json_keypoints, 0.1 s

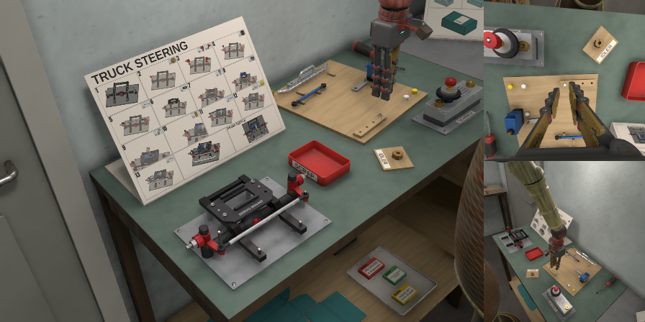R 537 -82 985, 0 1 -100, -20 98 1, 21. Base. Camera -200 773 1621, 68 -40 -61, -55 -83 -7
{"arm": {"points": [537.5, -83.1, 1104.6, 541.0, -102.5, 984.4, 532.9, -62.1, 984.7]}, "base": [0.0, 0.0, 0.000]}

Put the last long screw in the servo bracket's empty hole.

{"arm": {"points": [536.6, -82.1, 1101.4, 540.4, -101.9, 981.3, 532.2, -61.5, 981.5]}, "base": [0.2, 0.0, 0.000]}
